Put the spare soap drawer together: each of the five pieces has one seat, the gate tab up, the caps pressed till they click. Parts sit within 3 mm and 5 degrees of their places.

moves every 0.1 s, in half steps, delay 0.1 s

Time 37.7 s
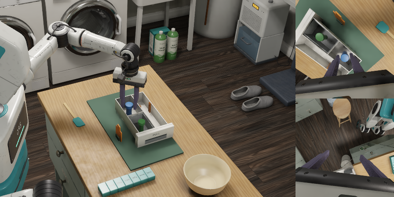C539 R458779419500600500505500600128e386733413 L496830642500600500403500522042e425761667

hold
hold
L500476500
L498452491500496500500e497480497
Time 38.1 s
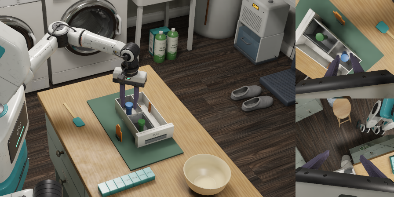C539 R458779419500600500505500600128e386732413 L496829642500600501403500522042e425761667

L492440458500476500500e505470491
L482440420500456500500e511468486
L475460392500440500500e522472480
L470486377498432501500e528474475
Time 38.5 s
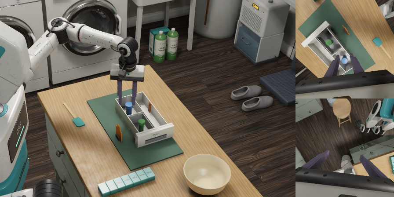C539 R458779419500600500505500600128e386732413 L494817630501600501400501499042e426756665

L472502389498438501500e531476472
L477508411498450501500e528482475
L486514444497468500500e517490483
L494520474497484500500
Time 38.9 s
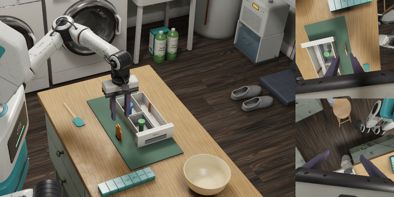C539 R458779419500600500505500600128e386732413 L488817610500600501408501461042e432750659

L500516490
L500510497
hold
hold
